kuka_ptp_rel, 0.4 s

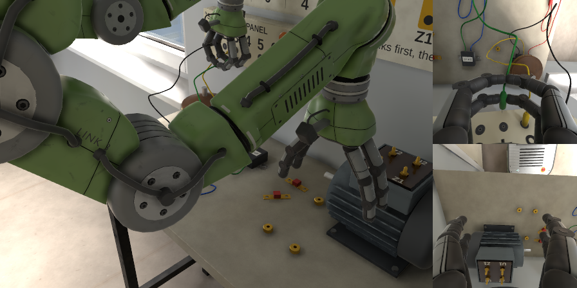R joints 13 -37 66 88 105 164 3, 376 -264 207, 0 0 -100, 0 100 0, 126, tips 18 -74 147, 18 74 147, -18 74 147, -18 -74 147. L joints -7 17 49 43 114 143 36, 594 178 228, -1 16 -99, 2 99 16, 0, tips 19 7 131, 18 -5 131, -18 -14 129, -18 9 129. Torso joints 803. Base. Camera -78 -494 577, 59 62 -52, 71 -70 -3

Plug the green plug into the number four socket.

L: PTP_REL {A1 0.58, A2 5.56, A3 -4.36, A4 -2.25, A5 1.83, A6 -2.03, A7 2.18}
